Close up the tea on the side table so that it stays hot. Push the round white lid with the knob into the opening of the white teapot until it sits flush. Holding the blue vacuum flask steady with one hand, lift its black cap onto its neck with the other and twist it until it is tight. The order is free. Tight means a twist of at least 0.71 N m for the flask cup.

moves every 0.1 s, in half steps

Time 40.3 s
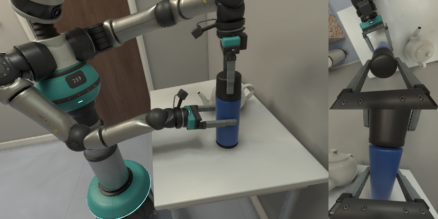C534 R543600381598516514515499401073e416599370 L539575379500600501515499599073e502526434

L500500500498526501500
L499500498498520501500
L499500498500516500500
L499500498500516500500
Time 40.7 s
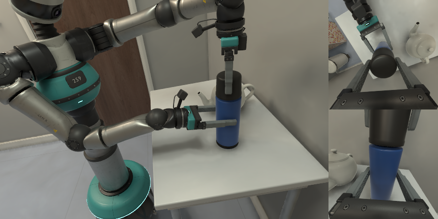C534 R542600380598516514514498401072e416599370 L539575379500600501525499597073e502526434

R500498500500500500500 L500500500500498500500
hold
hold
R499498503500500500500 L501500502500494500500
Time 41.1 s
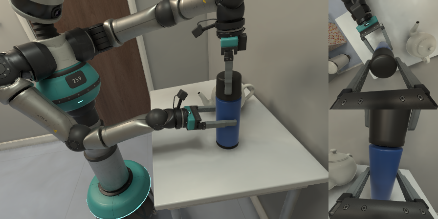C534 R542600380598516513514498401072e416599370 L539575379500600501526499597073e502526434

hold
R501498502500498500500 L501500502
R501498502500496500500
R501496502500494500500 L500500500500498500510
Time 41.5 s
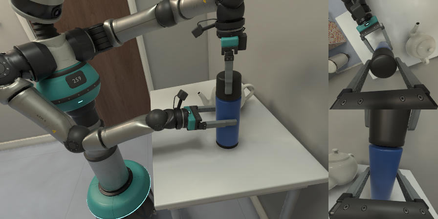C534 R542600380597516516516498401072e416599368 L539575379500600501523499597073e502526435

hold
R499498503 L500500500
hold
L500494500
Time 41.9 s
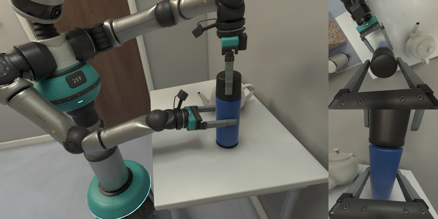C534 R542600381597516517518498402072e416598366 L539575379500600501523499597080e502526434

L500472500
L498446501
L492420503
R503494498 L487408506
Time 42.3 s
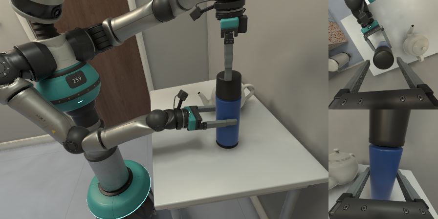C534 R543600381597516517518499402072e416598366 L538561380500600501523499597080e501521433

R513484491 L476416514
R529474483 L466432521e491456526
R542474476501498497500 L470452520e490460528
R547488473501498497500 L480468514e491470518
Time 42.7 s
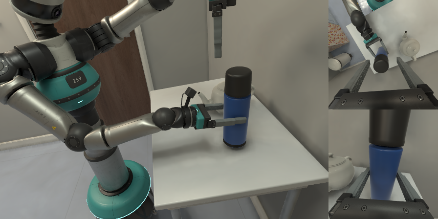C534 R549597377597517518519499402072e422593362 L532548384500600501523499597080e498512436

R540502473 L491488504
R528508481
R516514492 L498500501
R507514493
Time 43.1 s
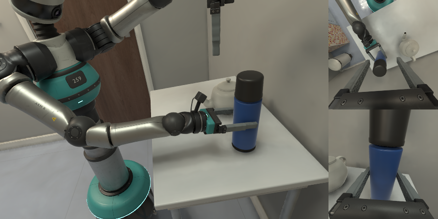C534 R555599373597516518519499402072e429583358 L532547384500600501523499597080e498510437

R503508493
R499502496
hold
hold
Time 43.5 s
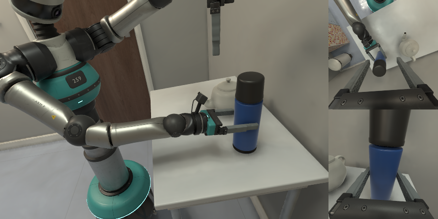C534 R555600373597516518519498402072e430582357 L532547384500600501523499597080e498510437

R500504500
R500508500500500500510
hold
hold
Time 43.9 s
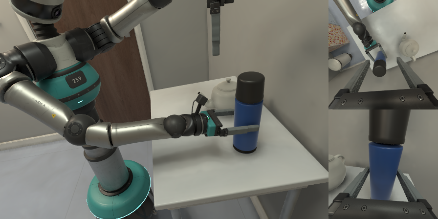C534 R555601373597516518519498402080e430581356 L532547384500600501523499597080e498510437

R498502501
R494500502
R474498498
R452492489
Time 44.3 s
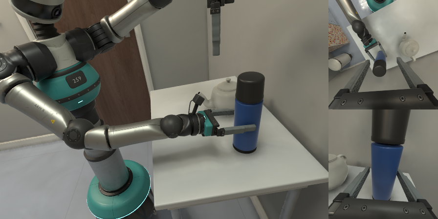C534 R551601373597516518519499402080e427585357 L532547384500600501523499597080e498510437

R425484476e424568489
R413474468
R421470459
R442468457
